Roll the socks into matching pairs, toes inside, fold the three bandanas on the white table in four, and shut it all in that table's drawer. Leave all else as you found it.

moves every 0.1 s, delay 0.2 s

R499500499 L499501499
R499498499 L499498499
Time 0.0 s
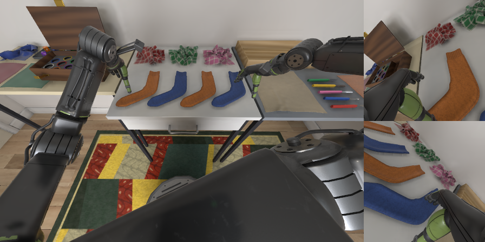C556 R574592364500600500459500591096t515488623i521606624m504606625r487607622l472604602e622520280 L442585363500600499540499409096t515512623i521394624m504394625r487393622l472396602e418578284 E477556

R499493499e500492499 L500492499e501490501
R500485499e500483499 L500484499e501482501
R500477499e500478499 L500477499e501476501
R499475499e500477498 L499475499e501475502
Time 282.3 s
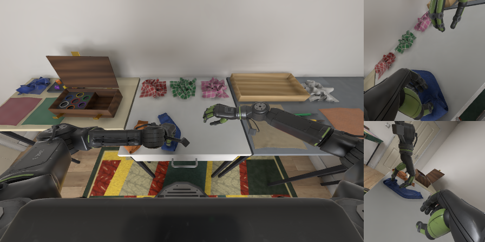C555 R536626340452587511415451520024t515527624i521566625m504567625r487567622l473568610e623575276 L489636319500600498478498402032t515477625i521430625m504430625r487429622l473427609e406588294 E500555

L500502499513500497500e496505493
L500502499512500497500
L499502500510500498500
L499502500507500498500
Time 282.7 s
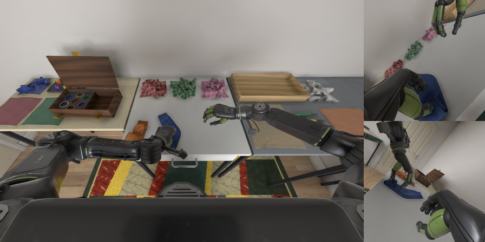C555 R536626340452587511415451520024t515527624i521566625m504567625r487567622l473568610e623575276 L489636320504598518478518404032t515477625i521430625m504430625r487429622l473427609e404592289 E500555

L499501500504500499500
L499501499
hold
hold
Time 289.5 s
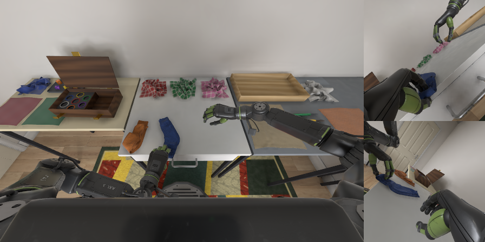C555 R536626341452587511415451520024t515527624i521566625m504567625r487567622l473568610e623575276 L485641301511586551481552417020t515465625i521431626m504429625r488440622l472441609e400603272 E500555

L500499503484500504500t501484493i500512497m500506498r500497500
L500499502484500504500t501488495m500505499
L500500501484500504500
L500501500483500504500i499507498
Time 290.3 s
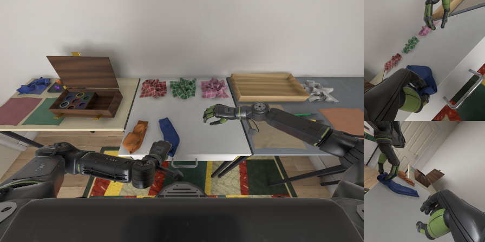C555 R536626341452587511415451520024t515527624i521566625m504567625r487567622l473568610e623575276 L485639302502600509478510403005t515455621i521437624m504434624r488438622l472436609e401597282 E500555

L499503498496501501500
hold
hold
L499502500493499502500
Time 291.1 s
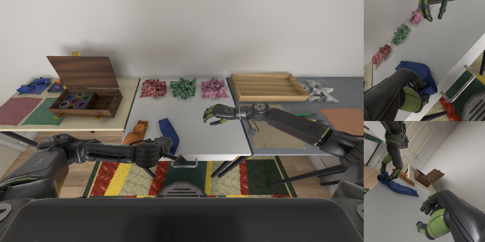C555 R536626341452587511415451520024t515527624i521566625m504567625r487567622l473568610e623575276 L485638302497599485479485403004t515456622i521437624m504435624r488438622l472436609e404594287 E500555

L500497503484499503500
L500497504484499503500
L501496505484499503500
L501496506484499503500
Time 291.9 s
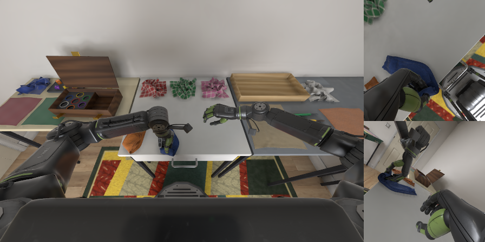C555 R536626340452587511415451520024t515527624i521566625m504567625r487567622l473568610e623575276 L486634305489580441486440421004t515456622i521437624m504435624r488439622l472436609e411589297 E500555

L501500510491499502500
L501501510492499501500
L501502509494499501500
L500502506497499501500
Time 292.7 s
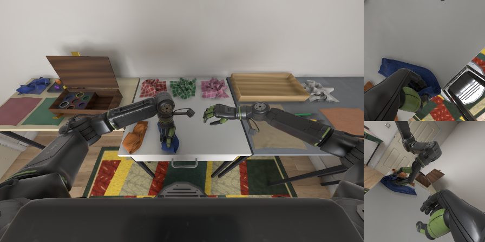C555 R536626340452587511415451520024t515527624i521566625m504567625r487567622l473568610e623575276 L487633311488566426490425435004t515456621i521438624m504435624r488439622l472436609e418588301 E500555

hold
L500501503506500499500t501493497r500499500
L501502507513500498500t501501500i500502500m500499501r500497500l500497500
L500502505516500497500t500514502i500496501m500496501r500493500l500493500
L500501502516500497500t500520503i500492501m500495501r500492500l500491500
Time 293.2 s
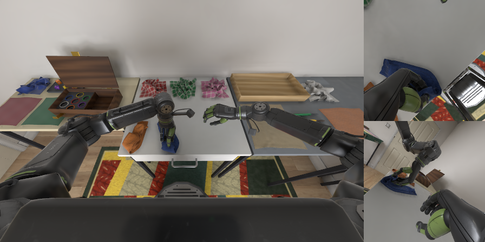C555 R536626340452587511415451520024t515527624i521566625m504567625r487567622l473568610e623575276 L487634312489571430489429430004t515456621i521438624m504435624r488438622l472436609e418588301 E500555

L499500501516500497500t499520503r500493500e489496496
L500499500516500497500t500511501
L499500500517500498500t500504500m500499500
L499501500517500498500
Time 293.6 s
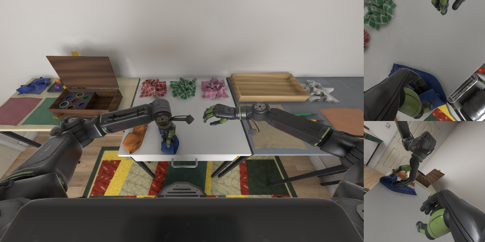C555 R536626340452587511415451520024t515527624i521566625m504567625r487567622l473568610e623575276 L487635315492586449487448415030t515475625i521430625m504430625r488430622l472428609e414587299 E500555

L499501500517500497500
L500501500517500497500
L499501499517500497500
L499501498517500497500
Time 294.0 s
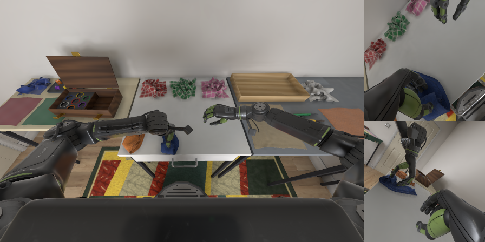C555 R536626340452587511415451520024t515527624i521566625m504567625r487567622l473568610e623575276 L488635316495596472485472405032t515477624i521430625m504430625r488429622l472427609e410588296 E500555

L499502498517500497500
L499503498517500497500e495504493
L499503498516500497500
L500502500515500498500
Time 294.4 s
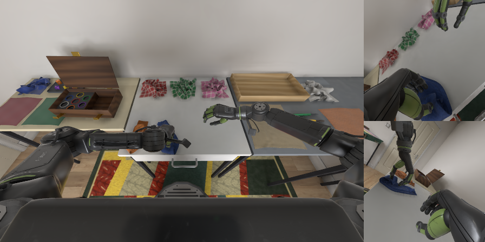C555 R536626340452587511415451520024t515527624i521566625m504567625r487567622l473568610e623575276 L488635317500600498485498401032t515477624i521429625m504430625r488429622l472427609e407591292 E500555

L500501500513500498500
L500501500511500498500
L499502501510500498500
L499502500508500499500
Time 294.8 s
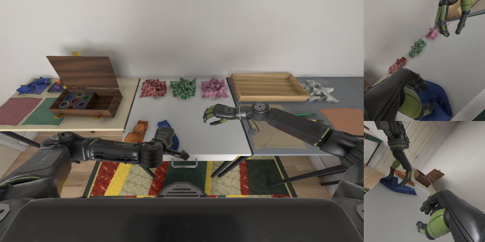C555 R536626340452587511415451520024t515527624i521566625m504567625r487567622l473568610e623575276 L488635318503598519485519403032t515477624i521429625m504430625r488429622l472427609e406593289 E500555

L499501500
hold
hold
L499498500498500500500t500510500i500491500m500491500r500491500l501492500
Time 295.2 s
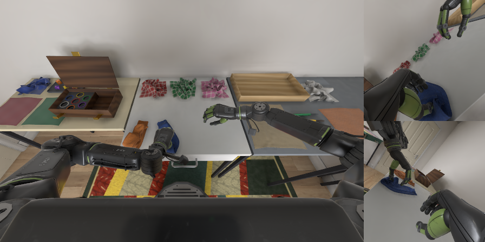C555 R536626340452587511415451520024t515527624i521566625m504567625r487567622l473568610e623575276 L488635319504596527485528405032t515477624i521429625m504430625r488429622l472427609e405595287 E500555

L499495501496500500500t500511500
L499494502494500501500l500493500
L499493501492500501500t500503500l500497500
L499494499491500501500t500499500
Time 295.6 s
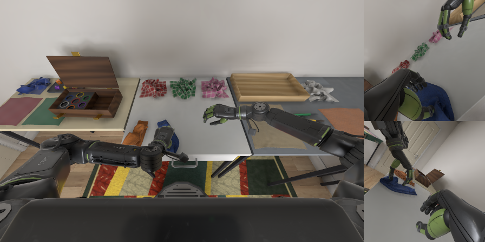C555 R536626340452587511415451520024t515527624i521566625m504567625r487567622l473568610e623575276 L488634319504597523485524404048t515485624i521422625m504422625r488421622l473420609e405594288 E500555

L499496497491500502500
L499497495492500501500e502492508
L498499494493500501500
L498500495
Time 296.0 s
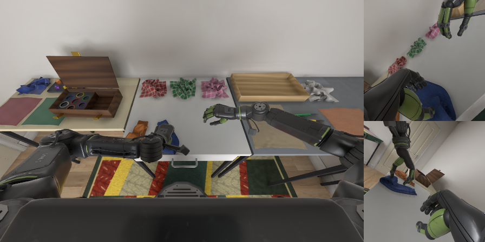C555 R536626340452587511415451520024t515527624i521566625m504567625r487567622l473568610e623575276 L488631318502599510485510402050t515486624i521421625m504421625r488420622l472418609e406592291 E500555

hold
hold
hold
L497501495
L495500490500499500500
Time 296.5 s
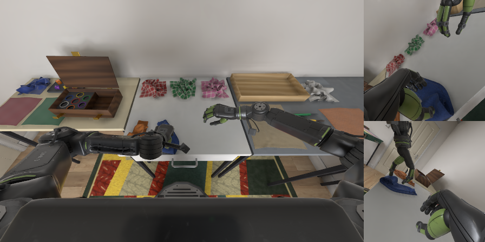C555 R536626340452587511415451520024t515527624i521566625m504567625r487567622l473568610e623575276 L487631317501600506485506401050t515486624i521421625m504421625r488420622l472418609e406590292 E500555

L495500487
L497500487501499500500
L498502487502498499500
L499504487503497499500
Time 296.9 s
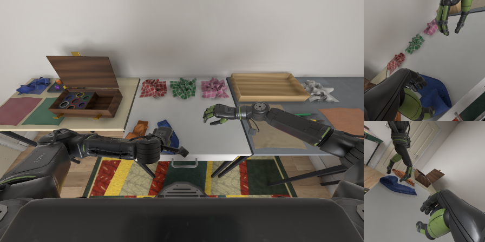C555 R536626340452587511415451520024t515527624i521566625m504567625r487567622l473568610e623575276 L486631313501600506486506401050t515486624i521421625m504421625r488420622l472418609e405591291 E500555

L500506488504497500500
L500508490506498500500
L499512493507499499500
L499515495508500499500
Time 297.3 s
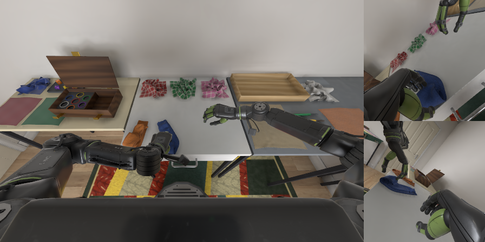C555 R536626340452587511415451520024t515527624i521566625m504567625r487567622l473568610e623575276 L486632308501599511490511401050t515486624i521421625m504421625r488420622l472418609e406595289 E500555

L499516497510500499500e499506493
L499516497510500499500e499505494
L499516498510500499500
L499515498509500499500
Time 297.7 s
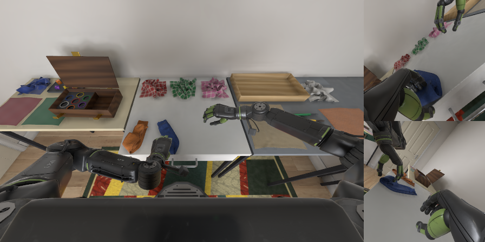C555 R536626340452587511415451520024t515527624i521566625m504567625r487567622l473568610e623575276 L486638307502597524490524403050t515486624i521421625m504421625r488420622l472418609e406598285 E500555

L500509498505500499500
hold
L499505500i501501500
hold
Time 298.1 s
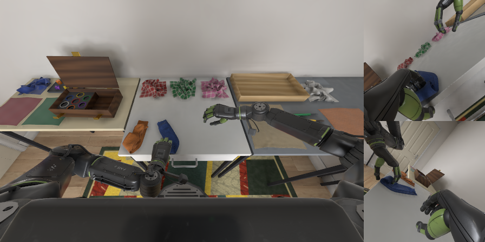C555 R536626341452587511415451520024t515527624i521566625m504567625r487567622l473568610e623575276 L486642307504594535491535407051t515486624i521420625m504420625r488420622l472418609e406601282 E500555

L499504499
Lt500493500i500507500m500507501r500507500l500507500
L499504499500502500500t500488500i500512500m500511501r500512500l500511500
L498504498501503500500t500488500i500512500m500511501r500512500l500511500
L497505497502503500500t500499500i500503500m500501500r500504500l500503500
L497506496503503500500t500492498i500503499m500503499r500503500l500503500
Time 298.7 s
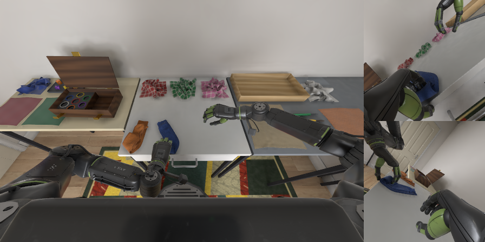C555 R536626341452587511415451520024t515527624i521566625m504567625r487567622l473568610e623575276 L486641307504593536490536407042t515481625i521424626m504423625r488426622l472424609e406601282 E500555

L497506496503504500500t500488498i500505499m500505499r500503500l500503500
L497505495504504499500t500491498i500506499m500505499
L497505495505503499500
L497505495505502499500
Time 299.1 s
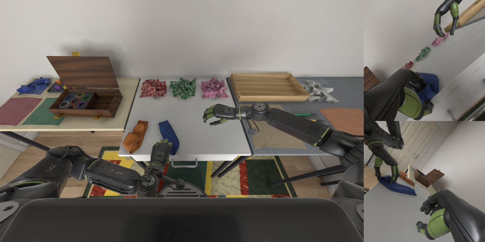C555 R536626341452587511415451520024t515527624i521566625m504567625r487567622l473568610e623575276 L486642306506591541486541410034t516476624i521428625m504425625r488431622l472430609e404600281 E500555

L497504496504502499500
L498503496502502500500
L499501499497501501500e498495505
L499500501491501502500t500498500m500503500e499492509
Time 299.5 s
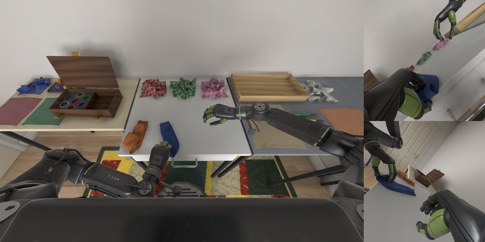C555 R536626341452587511415451520024t515527624i521566625m504567625r487567622l473568610e623575276 L485642305510587548483549415027t516471623i521431625m504428625r488433622l472432609e402601278 E500555

L499499502486500503500t500497500i500503499
L499498502484500503500t500498500r500501500l500501500
L499499501483500504500r500502500
L499499502483500504500i500502500
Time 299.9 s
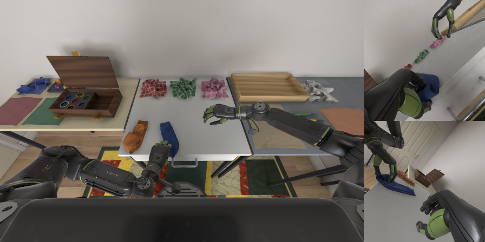C555 R536626341452587511415451520024t515527624i521566625m504567625r487567622l473568610e623575276 L485641305508592539481540410024t516470623i521432625m504429624r488434622l472432609e402598281 E500555

L500499502483500504500t500498500i500502500m500502500l500501500e503487515
L500500501484500503500t500497499i500503500m500502500
L499501499490500502500t500496499i500504499m500503500l500501500
Lt500495499i500504499m500503500r500501499l500501500
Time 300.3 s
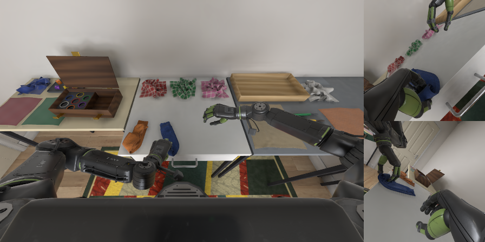C555 R536626341452587511415451520024t515527624i521566625m504567625r487567622l473568610e623575276 L485640305504599517479517404022t516468623i521433625m504430624r488435622l472433609e402594286 E500555

L499503498498500501500t500495499i500504499
Lt500495499i499504500m500502501r500502500l500502500
L499503499499500500500t500494498i499505499m500502500
Lt500494498i500505499m500503500r500502500l500502500
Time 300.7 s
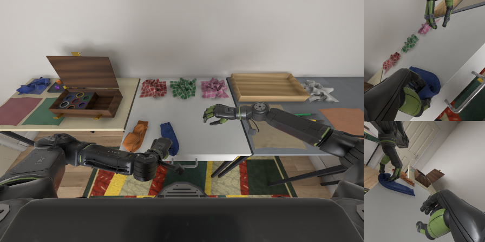C555 R536626340452587511415451520024t515527624i521566625m504567625r487567622l473568610e623575276 L485639305502600508479509403014t516464622i521436624m504433624r488436621l472434609e402592288 E500555

Li500505499r500502500l500502500
Lt500499500i500503500
Lt500501501i500502500m500500501
L499501499495499501500t500502501r500501500
L499499500488498503500t500503501i500501500r500502500l501501500
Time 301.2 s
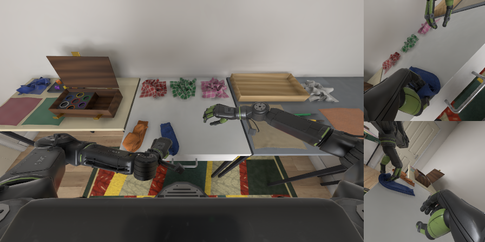C555 R536626340452587511415451520024t515527624i521566625m504567625r487567622l473568610e623575276 L485639305502600508479508403008t516460621i521438624m504436623r488439622l472437609e402592288 E500555

L500498501484497504500t500503501
L500497502483497503500t500503501i500499500l500501500
L500496502484497503500t500503501m500499501e506488514
L501495502484497503500l500501500
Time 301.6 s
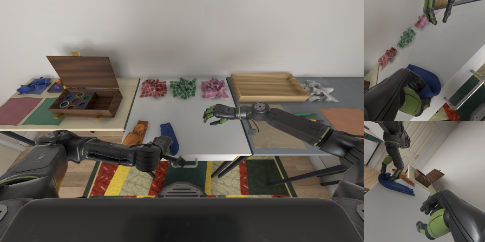C555 R536626341452587511415451520024t515527624i521566625m504567625r487567622l473568610e623575276 L485639305499600495482494402012t515464623i521438625m504436624r488440622l473438609e404591291 E500555

L501494503484498502500t500502501
L500494503483498502500
L500494504484497502500t500501500
L500495505484497502500i500500501
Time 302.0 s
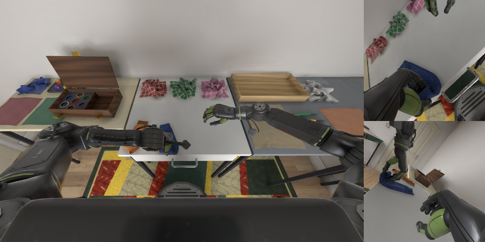C555 R536626340452587511415451520024t515527624i521566625m504567625r487567622l473568610e623575276 L486636305495595471487470406016t515468624i521437625m504436625r488440622l472439609e407587295 E500555

L500496505485497502500r500501500
L500498506486497501500
L499499507486497501500
L499500508486497501500
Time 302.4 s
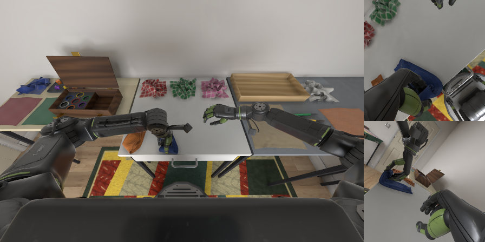C555 R536626340452587511415451520024t515527624i521566625m504567625r487567622l473568610e623575276 L486634307494585448492448415017t515469624i521437625m504435625r488441622l473439609e410585298 E500555

L499502508488498501500
L499504508490498500500
L499504507492497500500
L499504506495497500500
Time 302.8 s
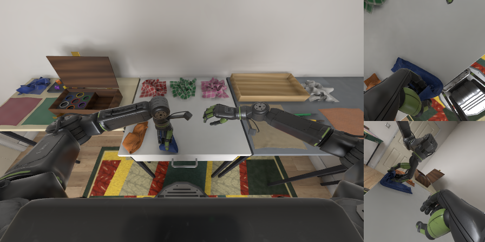C555 R536626340452587511415451520024t515527624i521566625m504567625r487567622l473568610e623575276 L486633309496573432496432427017t515469624i521437626m504435625r488441622l473439609e413584300 E500555

L498503505497497500500
L499502503499497500500
L499502501
hold
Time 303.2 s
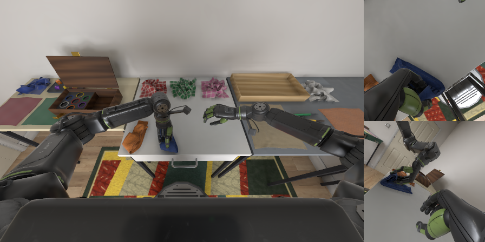C555 R536626340452587511415451520024t515527624i521566625m504567625r487567622l473568610e623575276 L486634312499566425499425434017t515469624i521437626m504435625r488441622l473439609e415585301 E500555

L499501499
hold
hold
L499500500504499500500t500502501i500498500m500498501r500497500l500498500
L499498502510499500500t500508501i500492500m500493501r500491500l499490500
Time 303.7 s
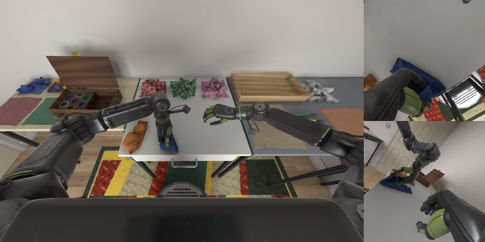C555 R536626340452587511415451520024t515527624i521566625m504567625r487567622l473568610e623575276 L486634313500566425500425434017t515469624i521437626m504435625r488441622l473439609e415585301 E500555

L498498502515500500500t500513500i500488500m500489500r500489500l498484500
L498498502517500500500t500512500i500489500m500490500r500486500l500486500
L499499501516500500500i500493500r500490500l501490500
L500499501516500500500r500493500e493495499
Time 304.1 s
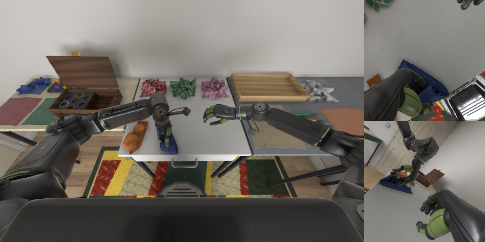C555 R536626340452587511415451520024t515527624i521566625m504567625r487567622l473568610e623575276 L485634314500578437500437422035t515478625i521428626m504427625r488432622l471427610e412584300 E500555

L500500500517500500500
L499499501517500500500
L499500500517500500500
L499500500517500500500
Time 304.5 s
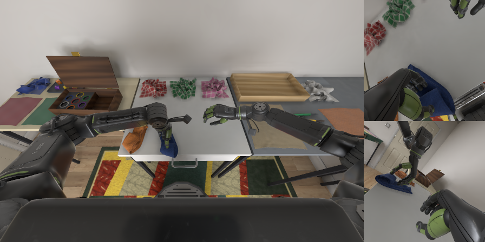C555 R536626340452587511415451520024t515527624i521566625m504567625r487567622l473568610e623575276 L486633316500591458501458409044t515483625i521423626m504423626r487423622l472420610e410583299 E500555

L499500499517500500500
L499500499518500500500
L499501498518500500500
L500501498517500500500
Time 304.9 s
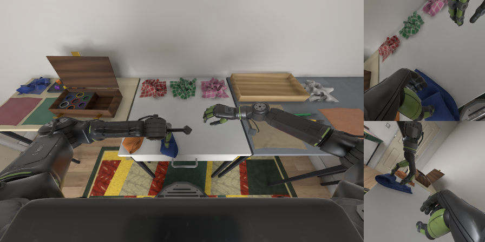C555 R536626340452587511415451520024t515527624i521566625m504567625r487567622l473568610e623575276 L485633317500598483501483402045t515483625i521423626m504423626r487423622l472420610e408584298 E500555

L499501498516500500500e502504499
L500501499515500500500
L500501499514500500500
L500501499512500500500
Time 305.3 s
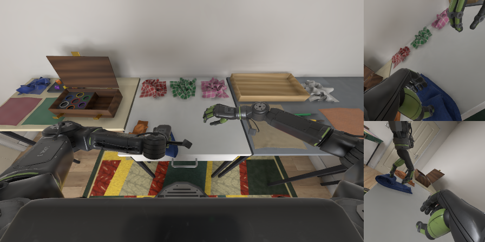C555 R536626340452587511415451520024t515527624i521566625m504567625r487567622l473568610e623575276 L485633318500600508500508400045t515483625i521423626m504423626r487423622l472420610e408587296 E500555

L499501499510500500500
L499501500508500500500
L499501500505500500500
hold
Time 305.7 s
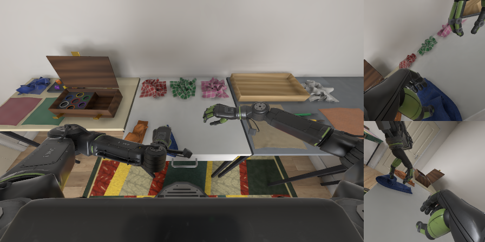C555 R536626340452587511415451520024t515527624i521566625m504567625r487567622l473568610e623575276 L486633318500597524500524403045t515483625i521423626m504423626r487423622l472420610e410590295 E500555

L499501499
hold
Lt500501500i500499500m500499500r500499500
L499499500499500500500t500510500i500490500m500490500r500490500l500490499
L499496501496500499500
L499495501493500499500
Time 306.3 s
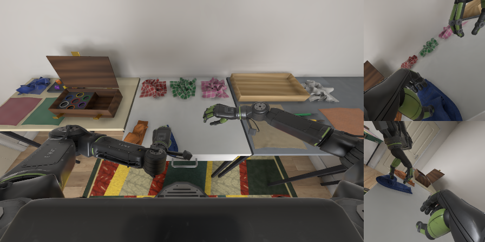C555 R536626340452587511415451520024t515527624i521566625m504567625r487567622l473568610e623575276 L485632319499596527500527404046t515484625i521423626m504423626r487422622l472420610e410590295 E500555

L499494500491500500500l500498500
L499495497491501500500e498490505
L498498494491501500500e498491504
L498500492492500500500
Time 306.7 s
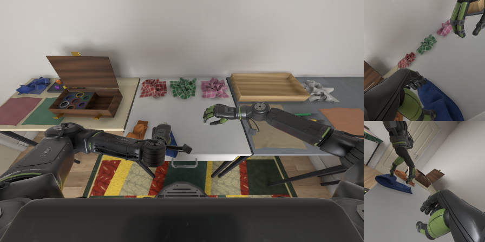C555 R536626340452587511415451520024t515527624i521566625m504567625r487567622l473568610e623575276 L485630319500599516501516401064t515493625i521414626m504414626r487413622l472410609e409588296 E500555

L498502491492500500500
L498503492494500500500
L498503494497500500500
L499502496498500500500
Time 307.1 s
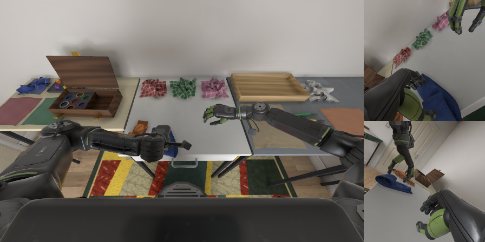C555 R536626340452587511415451520024t515527624i521566625m504567625r487567622l473568610e623575276 L485630315500600504500504400064t515493625i521414626m504413626r487413622l472410609e408586296 E500555

hold
hold
L501502493502500500500
L502504487503500500500
